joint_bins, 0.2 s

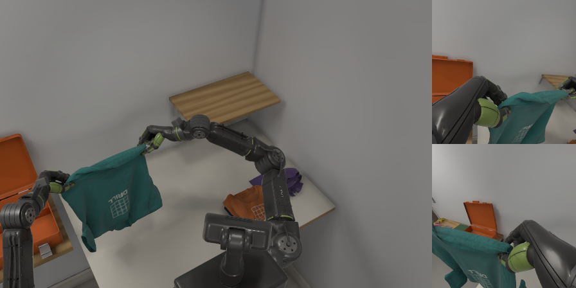R joints 105 31 -68 86 94 -56 65, 539 23 451, -6 76 -65, 97 19 13, 0, tips 15 41 122, 16 57 124, 7 45 62, -10 43 56, -22 42 51. L joints 119 69 -76 89 116 -67 47, 489 278 486, 12 -78 -62, -99 -6 -12, 0, tips 17 -44 122, 21 -59 125, 4 -57 125, -12 -53 122, -27 -54 109. Torso joints 365. Base. Camera -382 363 1429, 59 -41 -70, -54 -84 5

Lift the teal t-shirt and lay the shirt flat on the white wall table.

130 110 124 106 121 128 107 0 128 128 128 128 128 128 128 128 128 128 128 128 128 128 128 132 136 130 141 123 121 136 1 128 128 128 128 128 128 128 128 128 128 128 128 128 128 128 128 128 128 128
